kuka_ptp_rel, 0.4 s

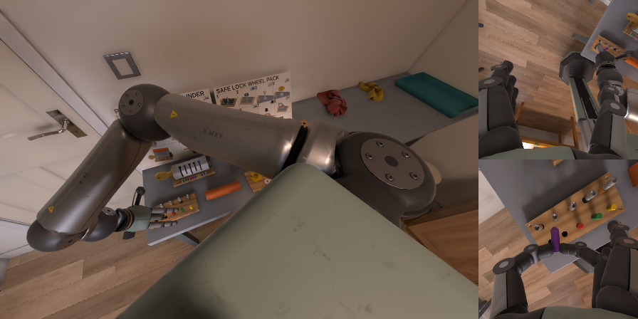R joints 94 -22 -118 81 -79 -1 -32, 444 84 75, 21 -27 -94, -72 -69 4, 6, tips 0 -15 129, 23 79 145, 0 8 130, -23 80 144. L joints 160 43 -142 111 -80 43 -131, 454 322 430, 0 0 -100, 0 -100 0, 126, tips 0 76 145, 23 -74 147, 0 -74 147, -23 -74 147. Torso joints 777. Base. Head -41 56. Camera 108 -44 692, 42 -37 -83, -66 -75 0

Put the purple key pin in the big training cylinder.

R: PTP_REL {A1 1.97, A2 3.23, A3 -0.25, A4 1.02, A5 3.74, A6 4.90, A7 3.29}
R: GRIP(0.0)
L: PTP_REL {A1 -0.13, A2 0.03, A3 0.08, A4 0.16, A5 0.13, A6 -0.13, A7 0.25}
SET_torso({t1 1.3})
